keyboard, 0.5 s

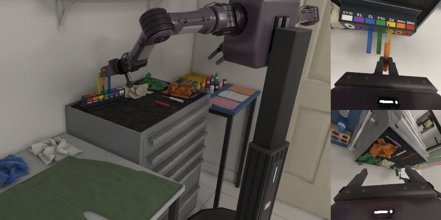R 302 387 1693, -72 67 -18, 24 0 -97, 110. L -265 418 1383, -69 45 56, -63 -1 -78, 13. Base. Camera 1545, 3 39 92, 100 -7 0

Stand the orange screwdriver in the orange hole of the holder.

L> a42 r6 s13 i7 q6 j9 x12
